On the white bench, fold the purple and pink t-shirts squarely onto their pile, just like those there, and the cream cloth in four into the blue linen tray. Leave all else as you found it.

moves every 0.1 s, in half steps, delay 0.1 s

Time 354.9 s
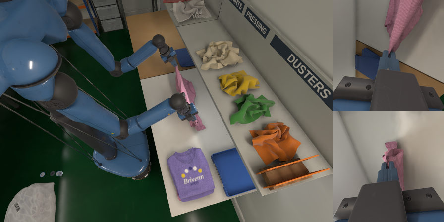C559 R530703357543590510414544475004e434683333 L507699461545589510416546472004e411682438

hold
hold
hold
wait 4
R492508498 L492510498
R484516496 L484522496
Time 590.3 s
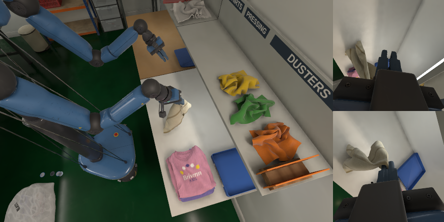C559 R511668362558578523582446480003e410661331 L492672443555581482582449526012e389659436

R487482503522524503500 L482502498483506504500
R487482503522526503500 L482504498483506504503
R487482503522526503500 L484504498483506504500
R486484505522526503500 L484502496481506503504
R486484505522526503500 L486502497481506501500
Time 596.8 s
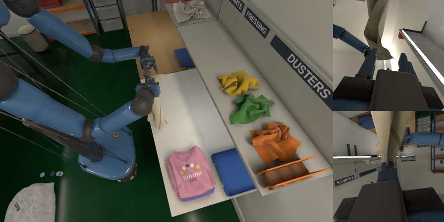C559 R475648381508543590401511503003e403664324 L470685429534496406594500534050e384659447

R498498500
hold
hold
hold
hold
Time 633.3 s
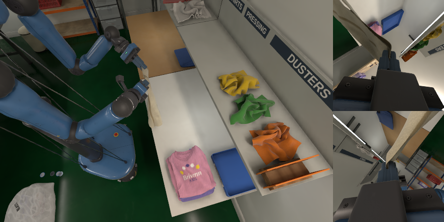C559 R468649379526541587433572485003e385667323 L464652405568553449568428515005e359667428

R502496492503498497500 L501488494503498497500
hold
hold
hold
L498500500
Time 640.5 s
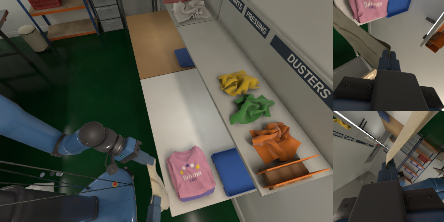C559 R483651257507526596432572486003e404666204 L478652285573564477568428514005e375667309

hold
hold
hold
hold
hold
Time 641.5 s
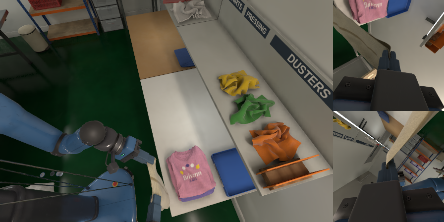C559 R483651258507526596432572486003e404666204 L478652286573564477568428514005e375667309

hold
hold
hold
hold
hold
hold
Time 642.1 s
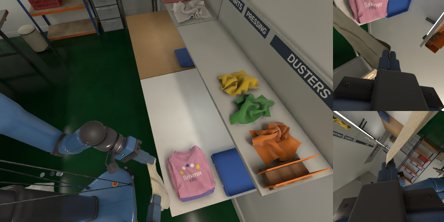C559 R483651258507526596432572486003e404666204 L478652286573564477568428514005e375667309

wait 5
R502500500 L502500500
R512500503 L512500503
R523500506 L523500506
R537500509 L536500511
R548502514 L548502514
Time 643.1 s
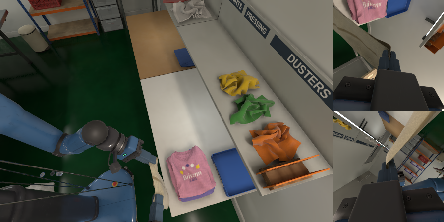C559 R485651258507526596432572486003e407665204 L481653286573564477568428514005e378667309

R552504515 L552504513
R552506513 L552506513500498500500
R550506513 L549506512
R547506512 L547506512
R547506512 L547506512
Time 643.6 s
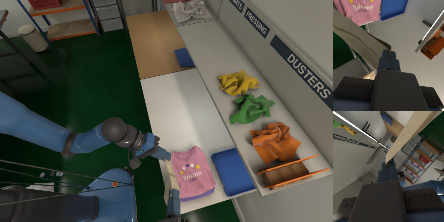C559 R498652262507526596432572486003e419662205 L494654289573564477568428514005e388665308

R547508512 L545508511
R545512509 L545510511
R545514509499502498500 L544514513500500498500
R545516509499502496500 L545518511501498496500
R543520511499502496500 L543520511501498496500
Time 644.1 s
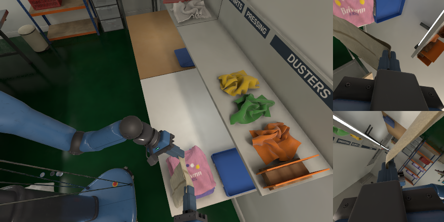C559 R512656265507526596433573486003e430657206 L508657293573564477567428514005e397662309

R541524510499502496500 L541524510501500496500
R541528508499502496500 L541526510501500496500
R541532508499502496500 L541530510501500496500
R541534510499502496500 L541534510501500496500
R537532507 L537532509501500496500
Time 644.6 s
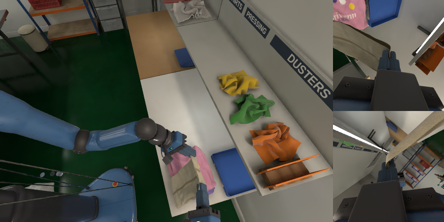C559 R524663267509526596435575486003e439652207 L520665295576562478565425514005e402660310

R532530506499502498500 L529530507501500496500
R524524504 L521522505
R516516502499502498500 L516514504
R508508500 L506508501
R500502500
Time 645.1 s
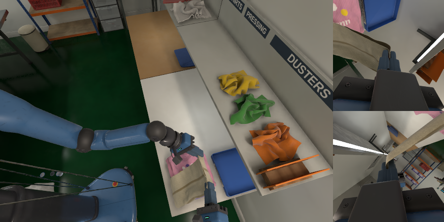C559 R533670269511526596437576486003e447646208 L528672297577560478563424513005e406658310

hold
hold
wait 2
R500500498
L500498498
hold
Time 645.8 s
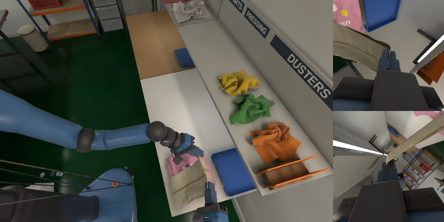C559 R533671269511527596437577486003e447646208 L528672297577560478563424513005e406658310

hold
hold
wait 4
Re500506500 Le500506500
hold
Re498516500 Le502514500
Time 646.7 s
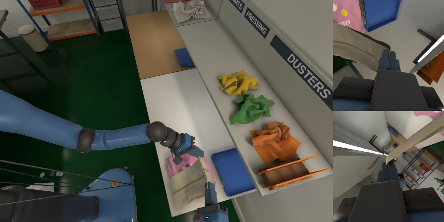C559 R533671269511527596437577486003e447646208 L528672297577560478563424513005e406659310

Re498520500 Le504518501
Re498522500 Le504518501
R500496498e498522500 L500496500e506518500
R500498500502500500500e498526500 Le506522500
R500498500e500528500 Le508524500
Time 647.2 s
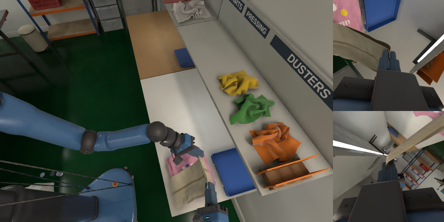C559 R533671269511527596437577486003e446651208 L529672297577560478563424514005e408663310

Re500530500 Le508524500
Re500532500 Le510526500
Re500532500 Le510528500
Re502534500 Le512528501
Re502536500 Le514530501
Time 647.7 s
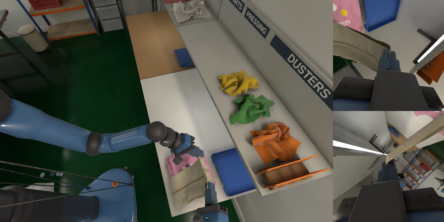C559 R533671269511526596437576487003e446660208 L529672297577560478563424514005e410670310

Re504536501 Le515532500
Re506536500 Le516530500
Re506536500 Le516530500
Re506534500 Le516530500
Re508534500 Le518528500
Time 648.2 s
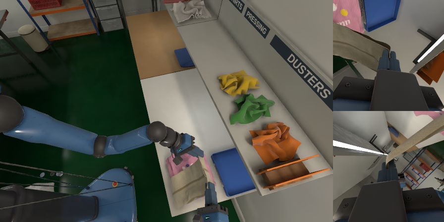C559 R533671269511526596437576487003e448670208 L528672297577560478563424513005e415678310

Re508534500 Le518528500
Re508534500 Le518528500
Re510532500 Le518526500
Re510530500 Le518526500
Re510530500 Le520524501
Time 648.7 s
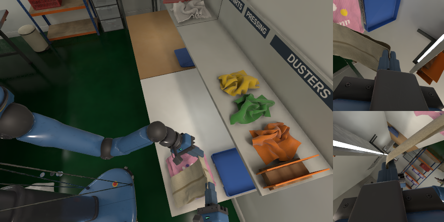C559 R533671269511526596437576487003e450679208 L529672297577560478563424513005e420686310

Re510530500 Le520524501
Re512530501 Le520524501
Re512528501 Le520524501
Re512528501 Le520522501
Re512528501 Le520522501
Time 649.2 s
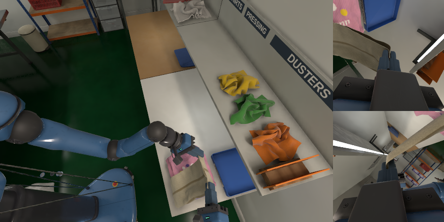C559 R533671269511526596437577487003e453687208 L529672297577560478563424513005e426693310

Re514526501 Le520522501
Re514526501 Le520520501
Re512526501 Le520520501
Re514524501 Le522518501
Re514524501 Le520518501
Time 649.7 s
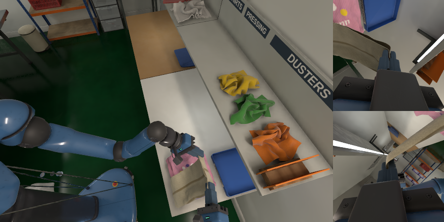C559 R533671269511526596437577487003e457695209 L529672297577560478563424514005e432698310

Re512520501 Le516516500
Re510516500 Le515512500
Re508514500 Le512510501
Re508512500 Le510510500
Re506510500 Le508508500
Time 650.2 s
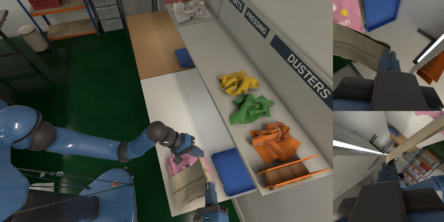C559 R533671269511526596437576487003e460700209 L529672297577560478563424513005e437702310

R498502500e504510501 L500502500e506508501
Re504508501 Le504508501
hold
L498500501
Re502502500 Le500504500
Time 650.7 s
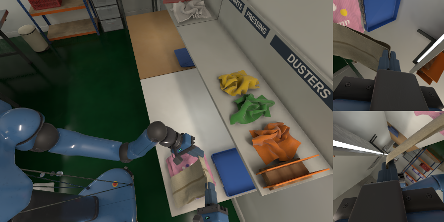C559 R533671269511526596437576487003e461702209 L529672297577560478563424513005e439703310

hold
hold
hold
hold
R506508501499502496500 L505506503501500496500
R513514505500502494500 L513514507501500494500
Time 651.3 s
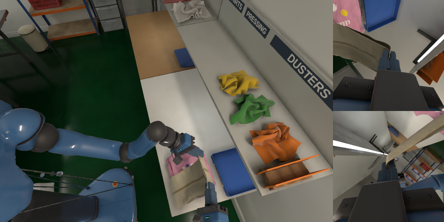C559 R533671269511526596437576487003e461702209 L528672297577560478563424513005e439704310

R518522511500502492500 L518522511500500492500
R524528512501504488500 L524526512501502488500
R526532513501504488500 L527530515503502486500
R526532513501504488500 L527530515503502486500
R525530515501504488500 L525530515501500488500
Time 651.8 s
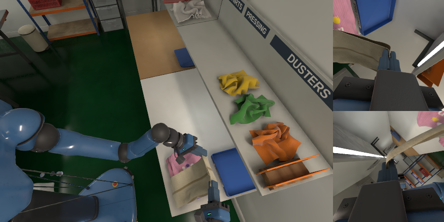C559 R538677271516525596444582488003e460704210 L534678299582553478556418512005e435709311

R525530515501504488500 L525528515501500488500
R526530513499504487500 L525530515503502488500
R528532511499504487500 L525530515501502486500
R528530513501504488500 L525530515501500486500
R526530513501504488500 L525528515503500488500
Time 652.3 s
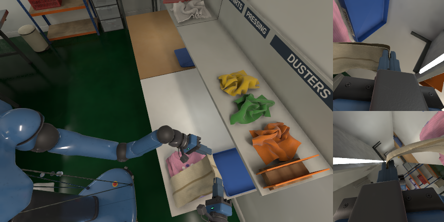C559 R545685275521523595453587490003e460704212 L541686303587545478548413510005e430714313

R524528512501504488500 L523526514502500490500
R520524509500504490500 L522524512500500490500
R515518506500504492500 L516518510500502492500
R511512505500502494500 L511512507501502494500
R505506503 L503506503
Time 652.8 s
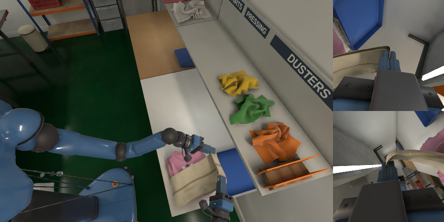C559 R552693278526519595462592492003e460704213 L548694306591536478538408508005e428716315

hold
L498500500
hold
hold
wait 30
R508500500500502500500 L508500502499502498500
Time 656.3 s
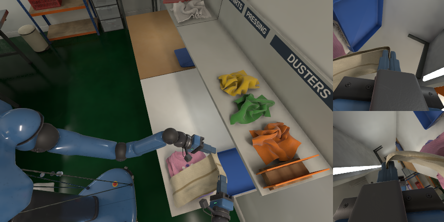C559 R553694279527519594464593492003e460703214 L549695307591534478537407508005e427716315

R516502500499504498500 L518500502499504498500
R526502502499506498500 L528500505497508497500
R534502504499506498500 L534502504497512497500
R533502506499506498500 L532502504497512497500
R530502503499506498500 L528502505496510499500
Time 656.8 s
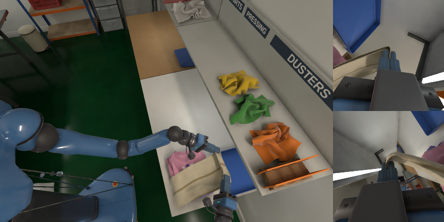C559 R558695279530520593465593492003e463699214 L555696307590532471535407507005e431713317

R522502501498504500500 L522500503496508499500
R514500501498504500500 L516498502499506498500
R506498500
hold
L498500500
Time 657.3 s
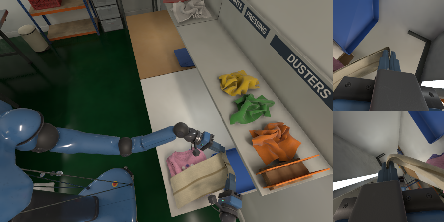C559 R564695280534520592465593492003e466695215 L561696308589530465535406507004e435708319

R500500500
L500500500
hold
B501500500
B504500500
B507500500
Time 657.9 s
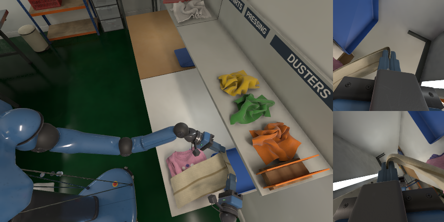C559 R564695280534520592465593492003e466695215 L561696308589530465534406507004e435708319

B511500500
B515501500
B519501500
B522501500
B524501500
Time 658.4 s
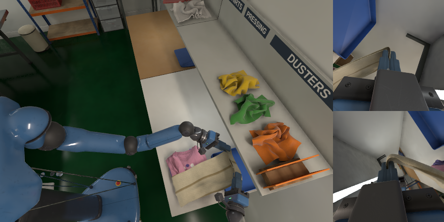C559 R572695282534520592465593492003e473695217 L569696310589530465534406507004e442708321

B526501500
B528501500
B529501500
B529501500
B529501500
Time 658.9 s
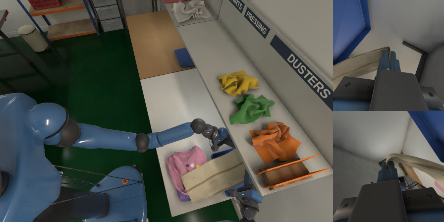C559 R587695286534521592465593492003e487695221 L584696313589530465535406507004e456708324

B529501499
B528501499
B527501500
B524501500
B522501500
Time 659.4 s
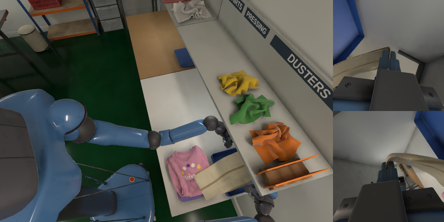C559 R602696289534521592465593492003e502695224 L599696317589530465535406507004e472708328

B519501500
B516501500
B512500500
B508500500
B504500500
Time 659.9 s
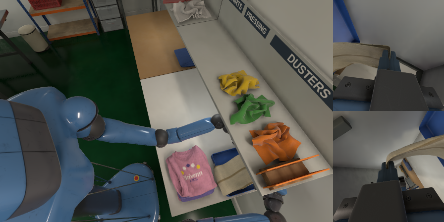C559 R611696291534521592465593492003e512695226 L608697319589530465535406507004e481708330

hold
hold
hold
hold
hold
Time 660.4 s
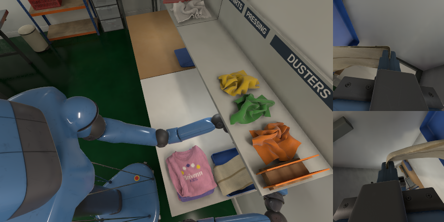C559 R611695291534520592465593492003e513695227 L608696319589530465534406507004e482708330

hold
hold
hold
hold
hold
hold
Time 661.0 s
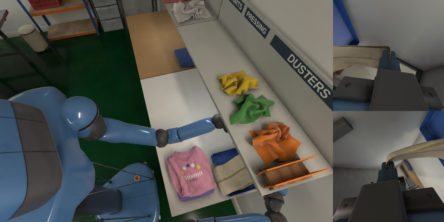C559 R611695291534521592465593492003e513695227 L608696319589530465535406507004e482708330

hold
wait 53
R503498503 L503498503502496500500
R509498506 L508498508502494500500
R517498508 L514498512502490500500
R520498511500502498500 L517498515504488499500
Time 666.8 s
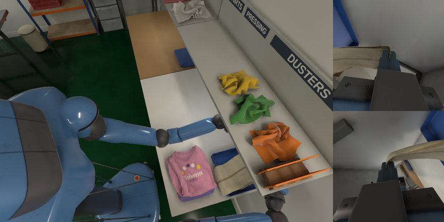C559 R613695292534520592465593492003e514693227 L609696320590531468535406507004e483707330

R520498511 L519498515506486500500
R520498511 L519498515506486501500
R520496509 L517496515504486501500
R518498509500502498500 L513498514504488499500
R513498507 L512496511504490499500
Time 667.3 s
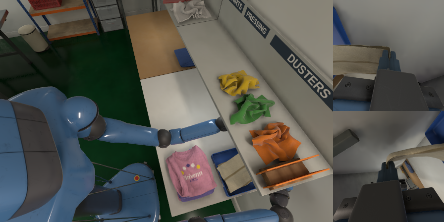C559 R619695295535520592466594493003e519683229 L615696324593532481534406507004e485705329

R507498504 L508498508502494500500
R504498501
R502500500 L500498502500498500500
hold
L498498500
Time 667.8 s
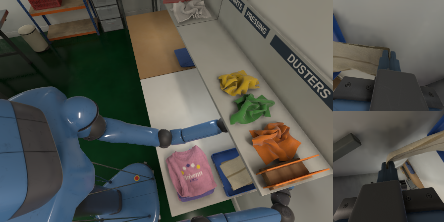C559 R620695297535519592466594493003e521677230 L616696325593532485534406507004e486703328

hold
hold
hold
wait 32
R499500498 L498500500
R497506497499500504500 L497508497499502504500
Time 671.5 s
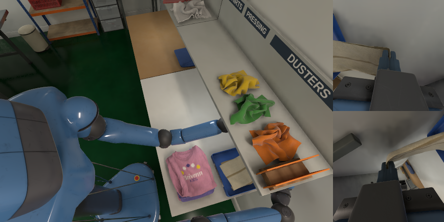C559 R620695297535519592466594493003e521677230 L616696325594532485534406507004e486703328

R493514494498502508500 L493516494498504508500
R490522489497502514500 L488524489495506513500
R484532488494502517500 L485532486492506517500
R484532488493502519500 L483534485491506518500
R483534487495500519500 L481534485491508520500
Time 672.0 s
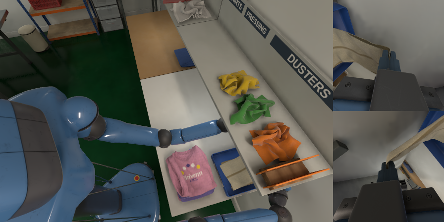C559 R617701294534527590456589490003e519682229 L614702323589541480544411510004e486703328

R483530487495500519500 L481532485493508519500
R483530487495502519500 L483530487493506519500
R481528487495502519500 L481530487491506520500
R481526487495500519500 L481528487491504520500
R480526489495500519500 L481528487491504518500
